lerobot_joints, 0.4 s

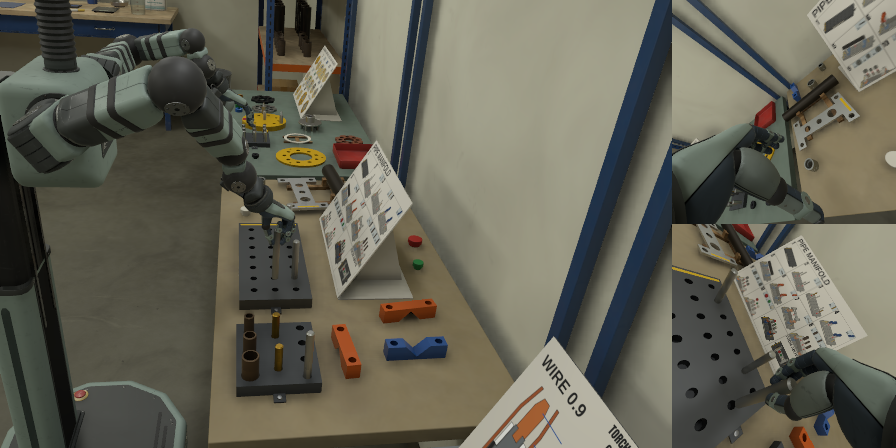R joints 124 25 34 117 24 20 -32, 498 -118 164, 0 0 -100, 93 37 0, 8, tips 13 28 104, 21 49 106, 5 49 105, -8 36 47. L joints 171 90 26 125 84 22 -33, 411 429 252, 0 0 -100, -91 -42 0, 81, tips 13 10 103, 18 -89 104, 3 -89 105, -11 -90 102. Torso joints 817. Base. Camera 400 -1251 808, 18 87 -46, 98 -16 8
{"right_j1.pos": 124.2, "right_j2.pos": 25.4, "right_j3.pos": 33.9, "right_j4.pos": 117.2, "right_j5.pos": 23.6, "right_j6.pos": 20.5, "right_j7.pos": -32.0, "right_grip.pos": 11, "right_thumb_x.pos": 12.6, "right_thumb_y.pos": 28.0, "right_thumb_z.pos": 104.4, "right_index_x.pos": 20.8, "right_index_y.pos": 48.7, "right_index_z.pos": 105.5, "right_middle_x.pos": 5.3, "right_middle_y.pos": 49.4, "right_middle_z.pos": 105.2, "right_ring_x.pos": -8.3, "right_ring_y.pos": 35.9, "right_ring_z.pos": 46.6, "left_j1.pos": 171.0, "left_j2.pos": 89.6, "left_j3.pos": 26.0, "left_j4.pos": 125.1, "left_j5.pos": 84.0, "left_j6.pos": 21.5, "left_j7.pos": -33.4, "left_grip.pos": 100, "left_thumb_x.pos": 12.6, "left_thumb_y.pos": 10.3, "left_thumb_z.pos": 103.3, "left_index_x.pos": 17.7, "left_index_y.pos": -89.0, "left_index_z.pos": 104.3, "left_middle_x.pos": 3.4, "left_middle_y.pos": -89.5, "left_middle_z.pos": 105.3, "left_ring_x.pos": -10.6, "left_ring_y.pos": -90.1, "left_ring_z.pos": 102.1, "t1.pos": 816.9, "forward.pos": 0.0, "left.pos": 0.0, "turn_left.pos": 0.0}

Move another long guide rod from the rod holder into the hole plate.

{"right_j1.pos": 120.5, "right_j2.pos": 10.9, "right_j3.pos": 42.6, "right_j4.pos": 114.0, "right_j5.pos": 26.3, "right_j6.pos": 21.1, "right_j7.pos": -26.6, "right_grip.pos": 0, "right_thumb_x.pos": 13.7, "right_thumb_y.pos": 39.1, "right_thumb_z.pos": 101.1, "right_index_x.pos": 19.2, "right_index_y.pos": 43.0, "right_index_z.pos": 103.5, "right_middle_x.pos": 5.3, "right_middle_y.pos": 43.4, "right_middle_z.pos": 103.3, "right_ring_x.pos": -8.3, "right_ring_y.pos": 35.9, "right_ring_z.pos": 46.6, "left_j1.pos": 170.9, "left_j2.pos": 89.8, "left_j3.pos": 25.9, "left_j4.pos": 125.2, "left_j5.pos": 83.9, "left_j6.pos": 21.8, "left_j7.pos": -33.5, "left_grip.pos": 100, "left_thumb_x.pos": 12.6, "left_thumb_y.pos": 10.3, "left_thumb_z.pos": 103.3, "left_index_x.pos": 17.8, "left_index_y.pos": -89.0, "left_index_z.pos": 104.3, "left_middle_x.pos": 3.4, "left_middle_y.pos": -89.5, "left_middle_z.pos": 105.3, "left_ring_x.pos": -10.6, "left_ring_y.pos": -90.1, "left_ring_z.pos": 102.1, "t1.pos": 818.7, "forward.pos": 0.1, "left.pos": 0.0, "turn_left.pos": 0.0}
